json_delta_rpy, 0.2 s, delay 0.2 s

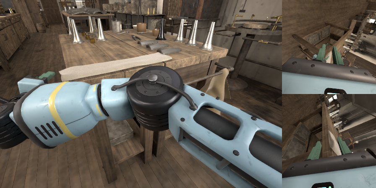R 766 28 859, 93 -35 -7, -2 -23 97, 54. L 631 316 995, 77 -27 -57, 54 -19 82, 24. Camera 268 -43 1079, 73 -41 -55, -49 -87 0

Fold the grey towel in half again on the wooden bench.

{"right": {"position": {"x": 0.3, "y": 0.0, "z": 0.2}, "rotation": {"roll": -0.3, "pitch": -0.1, "yaw": -0.1}}}
